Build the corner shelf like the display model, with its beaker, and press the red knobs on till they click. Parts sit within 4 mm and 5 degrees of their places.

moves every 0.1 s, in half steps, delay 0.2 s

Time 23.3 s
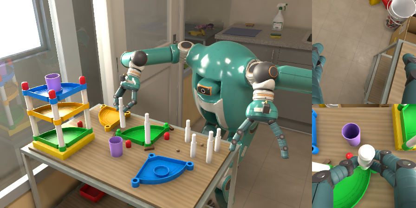C527 R458650530467578447413497550013t500485645i512514646m488516646e462626631 L575631428485582445403500526126t500575645i512426647m488426647e648606490

R484518500
R496510500
hold
hold
hold
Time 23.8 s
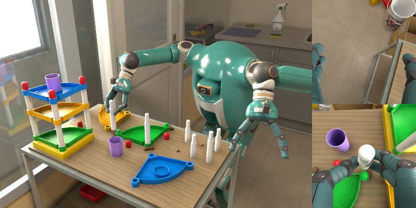C527 R452653529465578448414497552013t500485645i512514646m488516646e462628631 L575631428485582445403500526126t500575645i512426647m488426647e648606490

R509506512
R517510522
R517510522
R513508517
R511506513501500503500
R508504510
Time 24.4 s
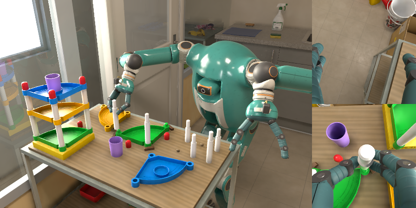C527 R456655534466578448414497552013t500485645i512514646m488516646e461629635 L575631428485582445403500526126t500575645i512426647m488426647e648606490

R503508507t500533480i500472485m500470485
R499512502
R500516500
R500520500
R500522500
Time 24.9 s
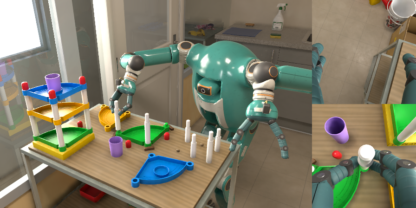C527 R456657535465578448415496552013t500485645i512514646m488516646e461631636 L575631428485582445403500526126t500575645i512426647m488426647e648606490

R500518500e501502503
R500512500
hold
R500502500
hold
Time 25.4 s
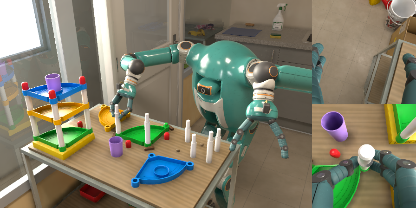C527 R456661535465578448415495552013t500485645i512514646m488516646e461632637 L575631428485582445403500526126t500575645i512426647m488426647e648606490

Rt500526487i500478490m500477490
R500502500t500509496i500492497m500492497
Rt500499500i500501500m500501500
Rt500498500i500502500m500502500
R500500500t500497500i500503500m500503500
Rt500497500i500503500m500504500
Rt500487500i500513500m500512500
Rt500487501i500513500m500512500
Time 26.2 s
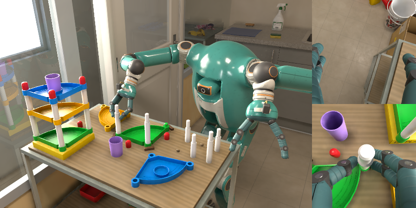C527 R456661535465578448415496552021t500481645i512518647m488520647e461632637 L575631428485582445403500526126t500575645i512426647m488426647e648606490

Rm500508500
Rt500496500
R500496500t500497500i500503500m500502500
R502486504
R506470509
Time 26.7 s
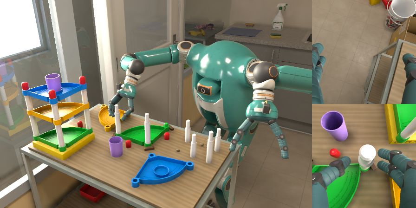C527 R457661535465578448415496552046t500468646i512531647m488531647e461632637 L575631428485582445403500526126t500575645i512426647m488426647e648606490

R509444515500492500500
R515424518498484499500
R524416510498474499500
R538420495500468500500e498460499
R561446474500464500500e504472474
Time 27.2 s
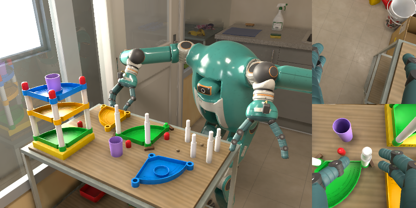C527 R460645538471577444409496542048t500467646i512532647m488532647e460625640 L575631429485582445403500526126t500575645i512426647m488426647e648606490

R583474457499464497500e509490459
R594490450499464497500
R594498450498464499500
R594500450498466499500
R594500450498466499500
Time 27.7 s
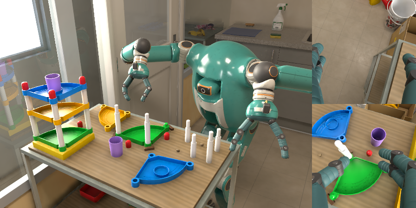C527 R483637527492577437400497509048t500467646i512532647m488532647e463622629 L575631428485582445403500526126t500575645i512426647m488426647e648606490

R595502448498464499500
R594504450499464497500
R594506450499464497500e531502442
R592510449498464499500
R592516449498464499500
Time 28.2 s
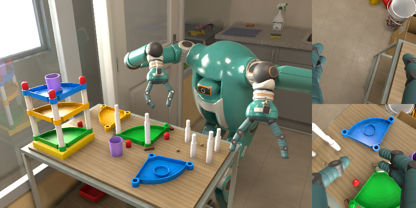C527 R509638513514577438403499476048t500467646i512532647m488532647e470623611 L575631428485582445403500526126t500575645i512426647m488426647e648606490

R594520450498464496500
R591526450499466497500
R589532451499466497500
R582532454498468499500
R573528460498472499500
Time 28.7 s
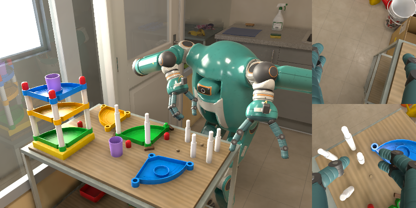C527 R535644500535576446416500445048t500467646i512532647m488532647e483627594 L575631428485582445403500526126t500575645i512426647m488426647e648606490

R555518471498478499500
R535514481499486497500
R515506491
R504502498500498500500
hold
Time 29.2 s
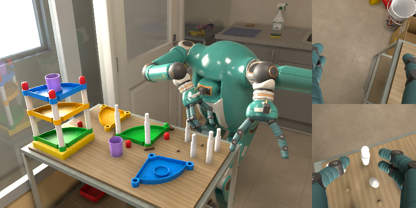C527 R548649493545575452427500432048t500467646i512532647m488532647e493629586 L575631428485582445403500526126t500575645i512426647m488426647e648606490

hold
R504528493t500505500i500495500m500495500
R511554486i500494500e507522497
R513564482t500505500m500495500
R512558484t500505500i500494500m500495500
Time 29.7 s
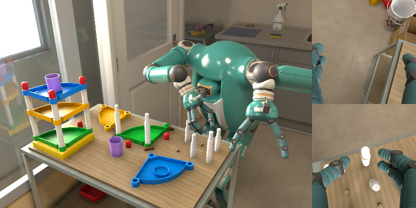C527 R549655491545575452427500431041t500470646i512529647m488529647e494632585 L575631428485582445403500526126t500575645i512426647m488426647e648606490

R509544489t500505499i500496499m500496499
R506530494500502500500t500516495i500487497m500488497
R504518498t500506499i500495499m500496499
R502512497t500512496i500490497m500490497
Rt500493503i500505502m500504502
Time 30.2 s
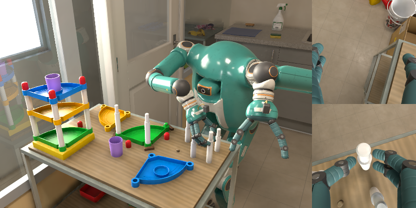C527 R551666489545575452427500432019t500483643i512519645m488519645e497637584 L575631428485582445403500526126t500575645i512426647m488426647e648606490

Rt500491503i500506502
R500502500t500490503i500507502m500506502
Rt500497500i500502500m500503500
Rt500506500i500495500m500495500
Rt500506500m500495500
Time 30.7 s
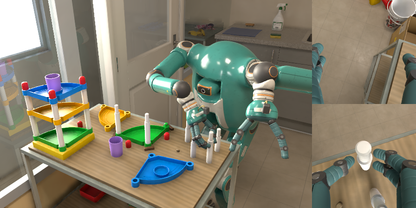C527 R552666488545575452427500432032t500474646i512524647m488523647e497637584 L575631428485582445403500526126t500575645i512426647m488426647e648606490

R501500498t500506500i500494500m500495500
Rt500506500i500494500m500495500
Rt500506500i500494500m500495500
Rt500501500i500497500m500499500
Rt500514494i500489496m500490496
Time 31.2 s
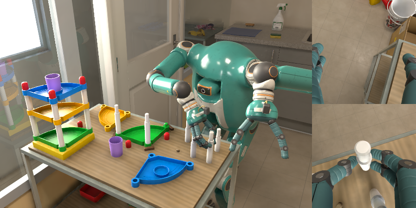C527 R552666488545575452427500432018t500482646i512517648m488517647e498637584 L575631428485582445403500526126t500575645i512426647m488426647e648606490

R500500500t500527485i500479490m500479491
Rt500536477i500471485m500472486
R500496500
R500484500t500534479i500471485m500472486
R502468501
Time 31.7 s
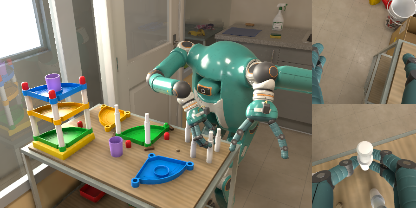C527 R552666488545576452427500432013t500485644i512516647m488516646e498637584 L575631428485582445403500526126t500575645i512426647m488426647e648606490

R504446509500502500500
R504430521500506500500
R508426545501510503500
R513434571501514503500
R510446591501514503500e449468537
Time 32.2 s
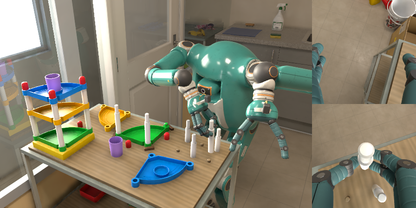C527 R553651493542576450424499435013t500485644i512516647m488516646e494630585 L575631428485582445403500526126t500575645i512426647m488426647e648606490

R502458597502514501500
R485470598502512501500
R467482597503512502500t500533480i500470484
R451492592503514502500
R440500587503514502500
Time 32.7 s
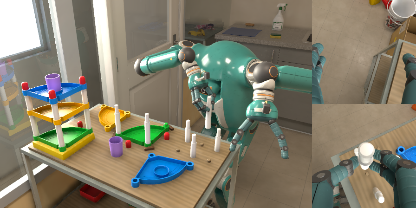C527 R551641519534577446416498445013t500485644i512516647m488516646e480624598 L575631428485582445403500526126t500575645i512426647m488426647e648606490

R429508581503512502500
R421514569503512502500e448510585
R412524552503512502500e456514588
R406530534502512501500e465520584
R412534521502512501500
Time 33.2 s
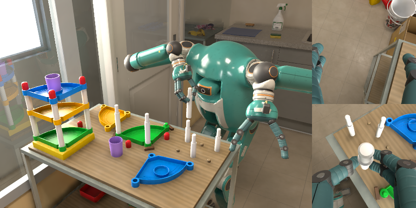C527 R531643539525578443410498457013t500485644i512515647m488516646e466627620 L575631428485582445403500526126t500575645i512426647m488426647e648606490

R425536515503512502500
R452532506
R477528503501504503500
R493516500
hold
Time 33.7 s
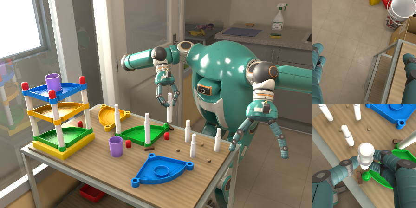C527 R514652542520579442407497464013t500485644i512515647m488516646e462633633 L575631428485582445403500526126t500575645i512426647m488426647e648606490

hold
R500500500
R499502502
R493506515498500499500
R491510527497500498500
R490512531
R492510525498500499500
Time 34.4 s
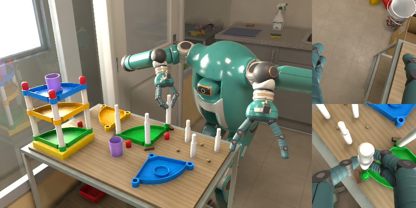C527 R513654545520579442407497465013t500485644i512515647m488516646e461634638 L575631428485582445403500526126t500575645i512426647m488426647e648606490

R494506517
R495506511
R499508506497500501500
R499512502
R500516500500500500500
